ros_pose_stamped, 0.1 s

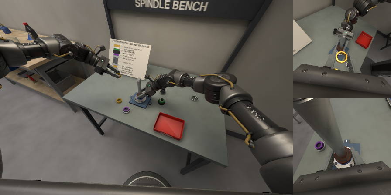R 661 73 75, 6 76 -65, 100 -8 0, 50. L 651 200 254, 7 -76 -64, -100 -8 0, 35. Camera 129 4 625, 67 3 -74, 4 -100 0
right_pose: {position: {x: 0.6615, y: 0.0732, z: 0.0750}, orientation: {x: -0.668, y: -0.614, z: -0.310, w: 0.285}}
right_gripper: {position: 0.0499}
left_pose: {position: {x: 0.6513, y: 0.2005, z: 0.2537}, orientation: {x: 0.667, y: -0.614, z: 0.312, w: 0.285}}
left_gripper: {position: 0.0347}

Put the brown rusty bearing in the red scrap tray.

right_pose: {position: {x: 0.6617, y: 0.0732, z: 0.0783}, orientation: {x: -0.668, y: -0.614, z: -0.310, w: 0.285}}
right_gripper: {position: 0.0398}
left_pose: {position: {x: 0.6513, y: 0.2003, z: 0.2538}, orientation: {x: 0.667, y: -0.614, z: 0.312, w: 0.285}}
left_gripper: {position: 0.0240}
